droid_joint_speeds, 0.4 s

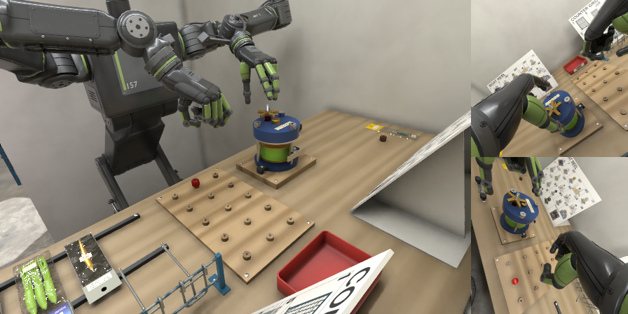R joints 118 36 -109 113 -94 49 -137, 464 -42 174, 0 0 -100, 77 64 0, 13, tips 18 27 106, 18 67 108, 6 43 74, -10 40 66, -22 39 60. L joints 114 60 -104 140 47 -66 85, 440 144 194, 31 -14 -94, -93 14 -33, 93, tips 16 7 124, 22 -102 125, 6 -98 126, -10 -40 66, -21 -39 60. Torso joints 358. Base. Camera 920 -343 408, -67 55 -49, 66 75 -7

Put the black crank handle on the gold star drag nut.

[0.03, -0.04, -0.01, 0.04, -0.08, 0.04, 0.20, 0.86, 0.000, 0.000, 0.000, 0.000, 0.000, 0.000, 0.000, 0.000, 0.000, 0.000, 0.000, 0.000, 0.000, 0.000, 0.000, 0.04, 0.18, -0.02, -0.03, 0.16, 0.23, -0.35, 0.12, 0.000, -0.041, 0.003, 0.004, 0.030, 0.002, 0.001, 0.010, -0.001, 0.000, 0.000, 0.000, 0.000, 0.000, 0.000, 0.000, 0.000, 0.000, 0.000]
